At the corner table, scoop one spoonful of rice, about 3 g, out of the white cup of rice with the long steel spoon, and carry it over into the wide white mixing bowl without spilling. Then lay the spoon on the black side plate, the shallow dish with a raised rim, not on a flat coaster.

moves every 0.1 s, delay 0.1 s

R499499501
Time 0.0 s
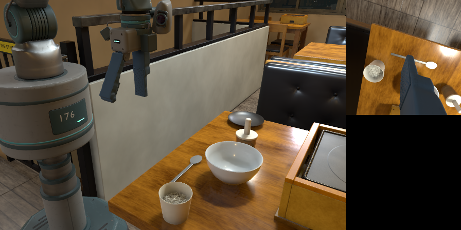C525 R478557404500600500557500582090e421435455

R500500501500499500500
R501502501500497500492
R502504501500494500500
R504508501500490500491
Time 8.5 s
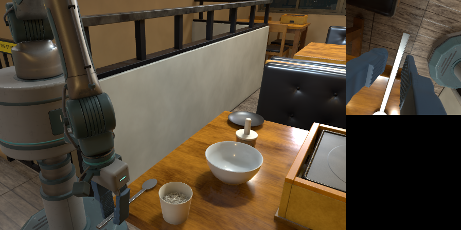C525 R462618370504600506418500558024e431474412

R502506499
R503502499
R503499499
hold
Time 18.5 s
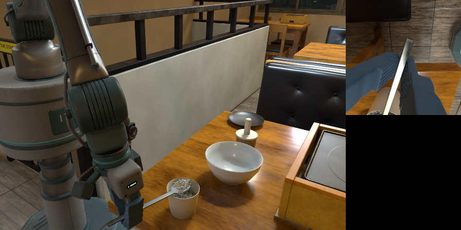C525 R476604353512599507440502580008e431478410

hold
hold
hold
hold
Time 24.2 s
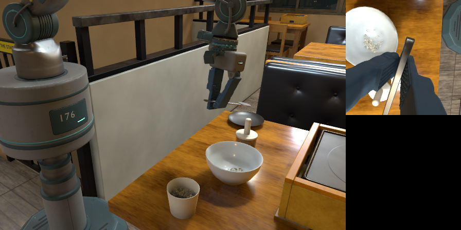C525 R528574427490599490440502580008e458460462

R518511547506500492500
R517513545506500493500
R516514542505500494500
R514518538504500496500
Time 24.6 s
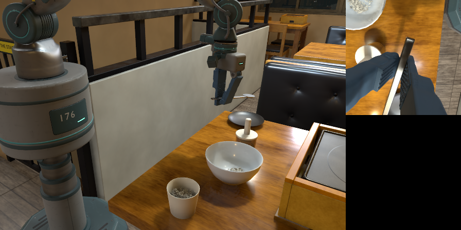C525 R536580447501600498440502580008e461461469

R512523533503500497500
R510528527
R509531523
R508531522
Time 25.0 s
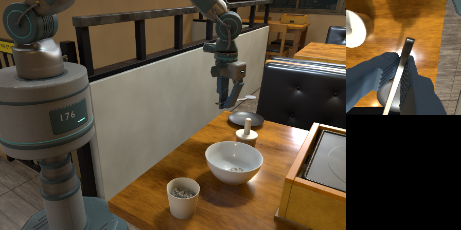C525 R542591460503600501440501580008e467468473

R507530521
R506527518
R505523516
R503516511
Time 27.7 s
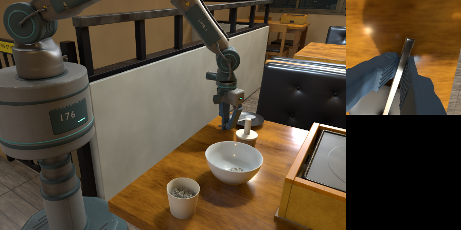C525 R548615474507600500441504580010e476483480

R499498500
hold
R498498501500500500504
hold
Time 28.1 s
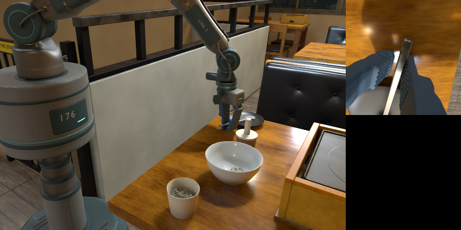C525 R548615474507600500441504580015e476483480

hold
R499498500500500500508
R498497501
R498496501500500500505
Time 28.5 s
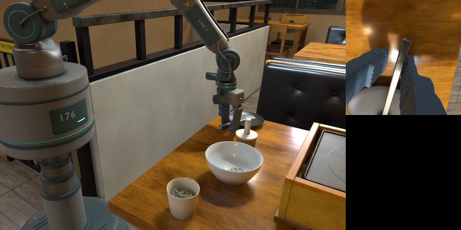C525 R548615474507600500441504580027e476483480

R498491502
R497484502500500500506
R496472501
R495461500500500500512
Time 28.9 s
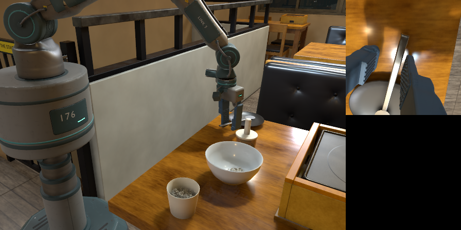C525 R547611475507600500441504581038e473478481

R492452500
R488449501500500500514
R486451501
R486457501500500501506
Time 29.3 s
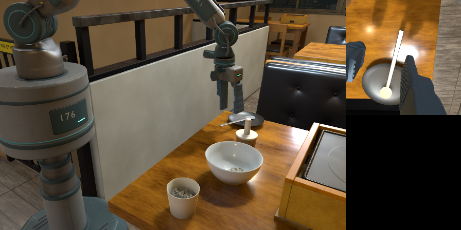C525 R544593475508600500441505581061e467467481

R489469501
R493481501
R496491500
hold
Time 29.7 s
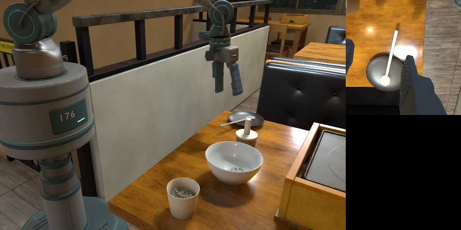C525 R540579476507600500441504581067e460457482

hold
hold
hold
hold
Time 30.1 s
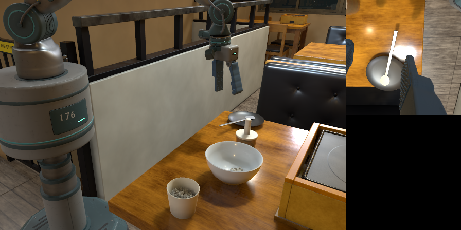C525 R540579476507600500441504581067e459457482

hold
hold
hold
hold
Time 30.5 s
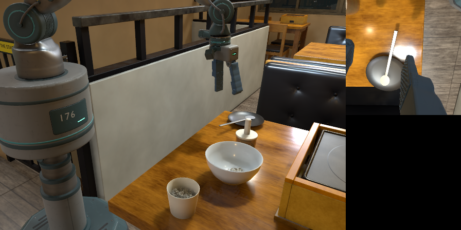C525 R540579476507600500441504581067e459457482

done
